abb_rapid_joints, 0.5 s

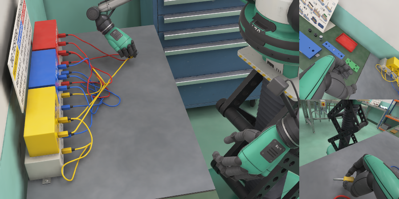R joints 32 69 -41 60 101 -107 -114, 288 -518 49, -37 -10 -92, -26 97 0, 2, tips 15 34 124, 16 57 125, 7 45 63, -10 43 56, -22 41 51. L joints 53 112 -52 127 119 -35 63, 422 305 318, 14 -81 -57, -81 -42 40, 25, tips 15 -26 124, 21 -67 126, 4 -67 125, -12 -68 122, -27 -69 109. Torso joints 272. Base. Camera 805 795 939, -32 -71 -62, -90 43 -3
T_ROB_R: MoveAbsJ [32.1,68.6,-41.0,60.2,101.2,-106.7,-113.7], vmax, fine, tool0;
T_ROB_R: g_MoveTo 2.2;
T_ROB_R: Set_thumb [15.2,34.0,123.7];
T_ROB_R: Set_index [15.9,57.2,125.3];
T_ROB_R: Set_middle [6.7,45.3,63.1];
T_ROB_R: Set_ring [-9.9,42.9,55.6];
T_ROB_R: Set_little [-21.6,41.4,51.0];
T_ROB_L: MoveAbsJ [52.9,112.1,-52.2,126.7,118.5,-35.3,63.3], vmax, fine, tool0;
T_ROB_L: g_MoveTo 25.3;
T_ROB_L: Set_thumb [15.3,-26.4,124.3];
T_ROB_L: Set_index [21.0,-66.5,125.6];
T_ROB_L: Set_middle [4.1,-66.9,125.4];
T_ROB_L: Set_ring [-12.4,-67.6,121.6];
T_ROB_L: Set_little [-27.4,-69.4,109.4];
Set_torso [272.3];
Set_base [0.0,0.0,0.0];

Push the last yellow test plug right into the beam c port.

T_ROB_R: MoveAbsJ [34.9,64.6,-39.8,57.9,101.7,-105.8,-105.0], vmax, fine, tool0;
T_ROB_R: g_MoveTo 0.0;
T_ROB_R: Set_thumb [20.7,53.6,116.5];
T_ROB_R: Set_index [21.8,29.9,111.6];
T_ROB_R: Set_middle [6.7,45.3,63.0];
T_ROB_R: Set_ring [-10.1,43.2,55.3];
T_ROB_R: Set_little [-21.1,40.9,51.1];
T_ROB_L: MoveAbsJ [53.0,112.1,-52.2,126.7,118.6,-35.3,63.2], vmax, fine, tool0;
T_ROB_L: g_MoveTo 25.6;
T_ROB_L: Set_middle [4.1,-67.3,125.4];
T_ROB_L: Set_ring [-12.4,-67.5,121.7];
T_ROB_L: Set_little [-27.3,-69.8,109.4];
